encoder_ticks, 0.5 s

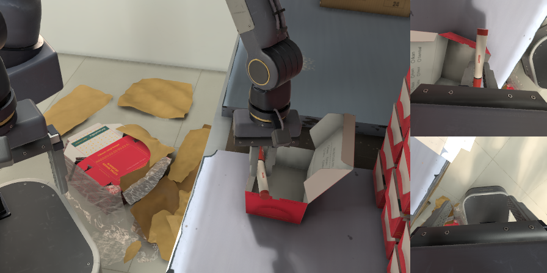R joints -41 53 -10 90 -11 50 42, 443 54 278, 0 0 -100, 0 -100 0, 110. L joints 43 51 6 87 -37 34 -43, 427 476 105, 0 0 -100, -54 -84 0, 16. Torso joints 429. Camera 900 11 709, -63 45 -63, 57 82 2
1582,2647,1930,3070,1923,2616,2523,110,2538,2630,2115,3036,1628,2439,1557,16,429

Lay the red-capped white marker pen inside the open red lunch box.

1583,2647,1930,3070,1923,2615,2522,110,2655,2644,2190,2957,1607,2495,1280,0,429
